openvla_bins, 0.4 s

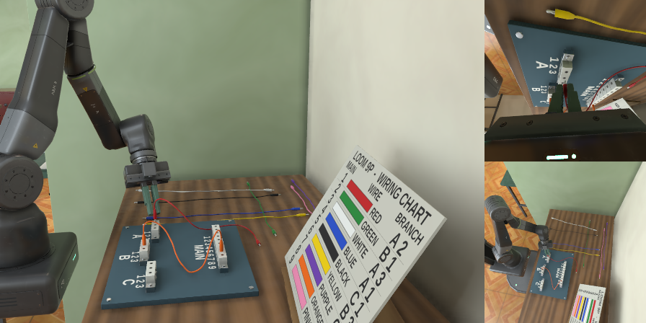R -224 123 1141, 24 92 -30, 91 -11 39, 7. Base. Camera 479, -1 -97 -25

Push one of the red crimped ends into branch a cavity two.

127 135 130 128 128 128 0 128 128 128
